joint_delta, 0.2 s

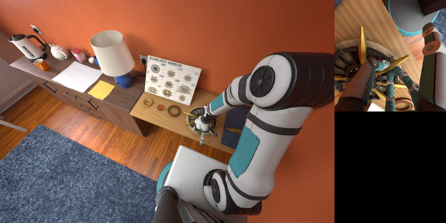R joints -22 26 137 0 18 -70, 379 129 42, -1 -1 -100, -4 100 -1, 15, tips 0 -15 147, 102 -33 138, 9 12 147, -9 13 146, -102 -33 138. Torso joints 710. Base. Camera 3 215 830, 46 20 -87, 40 -91 0

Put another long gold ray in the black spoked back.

R504502496514509483486t500504498i501500500m499496498r500497499l501500500 B500500500
